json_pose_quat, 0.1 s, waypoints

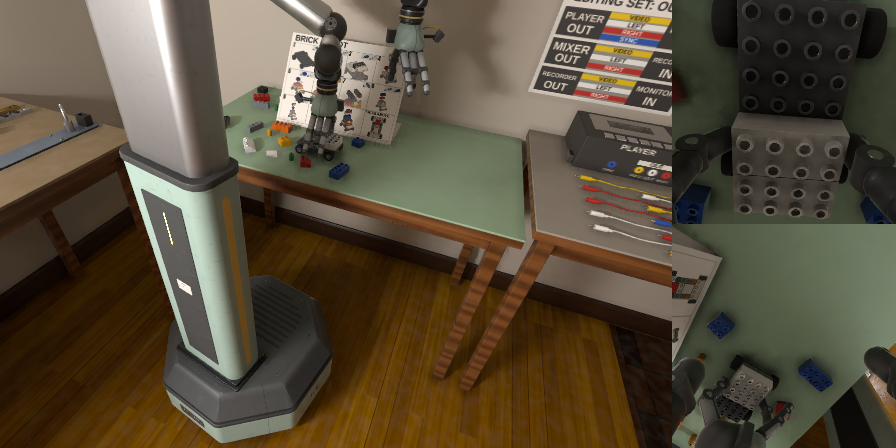R 461 -207 981, 1 0 -100, -66 -75 0, 100, tips 0 -59 145, 23 103 129, 0 58 147, -23 103 129. L 382 -23 785, -2 -1 -100, 99 17 -2, 61, tips 0 43 145, 23 -89 140, 0 -36 146, -23 -82 144. Base. Camera -510 -574 1299, 68 37 -63, 52 -85 7
{"right": {"position": [0.461, -0.207, 0.981], "rotation": [0.001, -0.936, 0.351, -0.003], "gripper": 0.100, "thumb": [0.000, -0.059, 0.145], "index": [0.023, 0.103, 0.129], "middle": [0.000, 0.058, 0.147], "ring": [-0.023, 0.103, 0.129]}, "left": {"position": [0.382, -0.023, 0.785], "rotation": [0.004, -0.644, -0.765, 0.007], "gripper": 0.061, "thumb": [0.000, 0.043, 0.145], "index": [0.023, -0.089, 0.140], "middle": [0.000, -0.036, 0.146], "ring": [-0.023, -0.082, 0.144]}, "base": [0.000, 0.000, 0.000]}

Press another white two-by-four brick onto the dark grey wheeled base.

{"right": {"rotation": [0.000, -0.936, 0.351, -0.003], "thumb": [0.000, -0.060, 0.145], "index": [0.023, 0.102, 0.129], "ring": [-0.023, 0.102, 0.129]}, "left": {"position": [0.381, -0.024, 0.786], "rotation": [0.010, -0.642, -0.767, 0.009], "gripper": 0.059, "thumb": [0.000, 0.041, 0.145], "index": [0.023, -0.090, 0.140], "middle": [0.000, -0.034, 0.146]}}
